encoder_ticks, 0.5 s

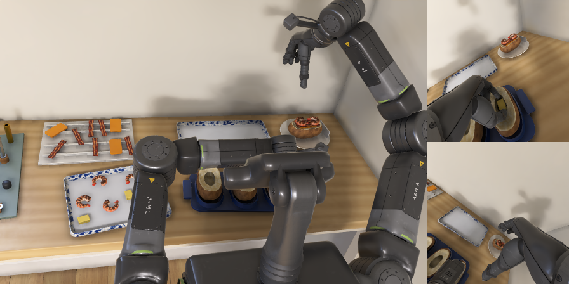R joints 133 31 -74 70 -98 103 -143, 560 -203 1227, 0 0 -100, 100 0 0, 96, tips 15 -12 123, 21 106 124, 4 106 125, -13 107 122, -28 104 102. L joints 108 -6 -90 86 62 -77 94, 484 -205 923, -3 -22 -98, -99 12 0, 17, tips 16 -25 124, 16 -69 125, 7 -45 64, -10 -42 57, -22 -42 52. Torso joints 186. Base. Camera -291 246 1732, 74 -23 -63, -20 -97 11
3560,2405,1210,2839,935,3217,419,96,15,-12,123,21,106,124,4,106,125,-13,107,122,-28,104,102,3276,1980,1029,3023,2754,1173,3113,17,16,-25,124,16,-69,125,7,-45,64,-10,-42,57,-22,-42,52,186,0,0,2048

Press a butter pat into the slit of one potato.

3561,2404,1210,2839,935,3218,420,96,15,-12,123,21,106,124,4,106,125,-13,107,122,-28,104,102,3292,2049,1060,3088,2786,1166,3057,26,15,-19,124,15,-75,125,6,-43,72,-9,-39,62,-22,-41,56,186,0,0,2048
